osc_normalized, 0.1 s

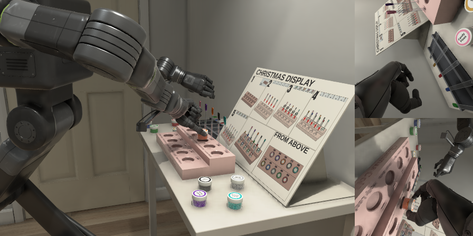R 445 51 83, 74 18 -64, -24 97 0, 17, tips 15 25 124, 16 68 125, 6 45 63, -10 43 56, -22 42 51. L 463 366 129, 64 55 -54, -65 76 -1, 12, tips 18 -28 107, 18 -66 107, 7 -43 74, -10 -40 66, -22 -39 59. Base. Camera 488 -840 367, -13 96 -26, 99 13 0

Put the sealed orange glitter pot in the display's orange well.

[0.000, 0.001, -0.010, 0.000, 0.000, 0.000, 0.96, 0.000, 0.000, 0.000, 0.000, 0.000, 0.000, 0.000, 0.000, 0.000, 0.000, 0.000, 0.000, 0.000, 0.000, 0.000, 0.000, 0.000, 0.000, 0.000, 0.000, 0.000, 0.75, 0.000, 0.000, 0.000, 0.000, 0.000, 0.000, 0.000, 0.000, 0.000, 0.000, 0.000, 0.000, 0.000, 0.000, 0.000, 0.000, 0.000, 0.000]
